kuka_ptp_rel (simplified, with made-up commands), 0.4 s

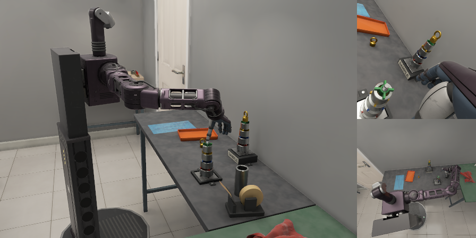R joints 95 100 -95 69 124 -73 -54, 327 -568 1016, -5 14 -99, 94 35 1, 81, tips 12 -11 103, 18 88 105, 3 90 105, -10 90 102, -24 88 86. Torso joints 690. Base. Camera -344 -1453 1478, 47 82 -34, 87 -49 1

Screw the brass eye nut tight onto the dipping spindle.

PTP_REL {A1 0.00, A2 -0.22, A3 -0.34, A4 -0.97, A5 0.52, A6 -0.18, A7 -0.81}
GRIP(80.1)
SET_base({forward -0.2, left -2.0, turn_left 0.09})
